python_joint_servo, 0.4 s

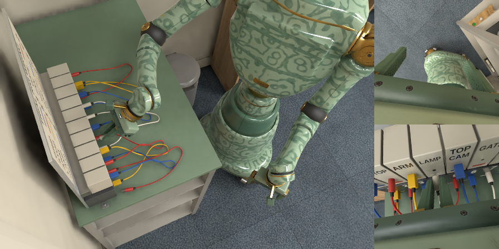R joints 45 36 -40 90 39 -101 97, 614 -361 974, 58 -42 -69, -58 -82 1, 11. L joints 17 -4 -3 90 42 -128 49, 431 198 789, 0 0 -100, 0 -100 0, 110. Torso joints 383. Base. Camera 934 40 2041, -42 -16 -89, -50 87 8
right.servo_j([0.790, 0.621, -0.700, 1.577, 0.688, -1.757, 1.685])
right.gripper.move(0.011)
left.servo_j([0.296, -0.074, -0.060, 1.572, 0.740, -2.238, 0.862])
left.gripper.move(0.110)
torso.move(0.383)
base.move(0.000, 0.000, 0.000)

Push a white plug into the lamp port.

right.servo_j([0.821, 0.616, -0.709, 1.500, 0.670, -1.683, 1.638])
right.gripper.move(0.000)
left.servo_j([0.300, -0.074, -0.062, 1.565, 0.738, -2.235, 0.862])
